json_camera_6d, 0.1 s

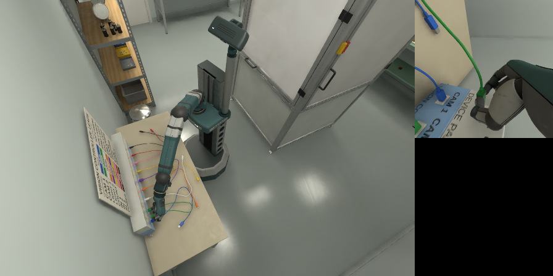R -305 436 1062, -63 66 41, 47 74 -48, 4, tips 21 33 107, 18 59 109, 6 46 63. Base. Camera 1283, 1 -54 -84
{"arm": {"position": [-0.305, 0.436, 1.062], "rotation": [0.622, 0.103, 0.776, 0.469, 0.744, -0.475], "gripper": 0.004, "thumb": [0.021, 0.033, 0.107], "index": [0.018, 0.059, 0.109], "middle": [0.006, 0.046, 0.063]}, "base": [0.000, 0.000, 0.000]}

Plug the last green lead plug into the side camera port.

{"arm": {"position": [-0.307, 0.436, 1.062], "rotation": [0.623, 0.105, 0.775, 0.467, 0.745, -0.476], "gripper": 0.000, "thumb": [0.021, 0.054, 0.094], "index": [0.023, 0.039, 0.094], "middle": [0.006, 0.046, 0.062]}, "base": [0.000, 0.000, 0.000]}
